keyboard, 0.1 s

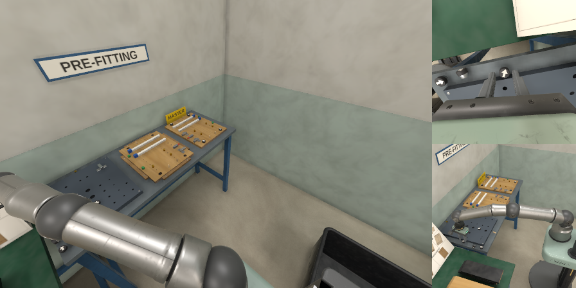R -678 650 320, 0 100 0, -69 0 72, 33. Base. Camera 675, 0 63 77, 100 0 0

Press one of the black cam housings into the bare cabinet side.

-
